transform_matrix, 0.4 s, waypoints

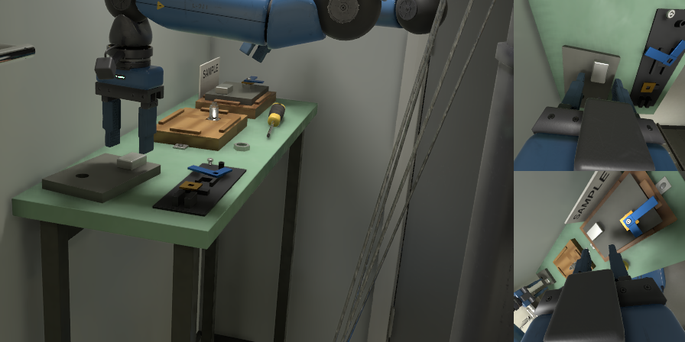R 391 -369 135, 45 16 -88, -59 -68 -43, 35. L 539 156 60, 0 0 -100, -94 33 0, 53. Base. Camera 275 1188 376, 5 -95 -32, -99 -8 6
right matrix: 0.665 -0.594 0.453 0.391 -0.715 -0.681 0.156 -0.369 0.216 -0.428 -0.878 0.135; gripper: 0.035
left matrix: -0.332 -0.943 0.002 0.539 -0.943 0.332 -0.003 0.156 0.002 -0.003 -1.000 0.060; gripper: 0.053
base: 0.000 0.000 0.000

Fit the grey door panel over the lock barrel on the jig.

right matrix: 0.665 -0.594 0.453 0.391 -0.715 -0.681 0.157 -0.369 0.216 -0.428 -0.877 0.135
left matrix: -0.330 -0.944 0.005 0.540 -0.944 0.330 0.000 0.156 -0.001 -0.004 -1.000 0.056
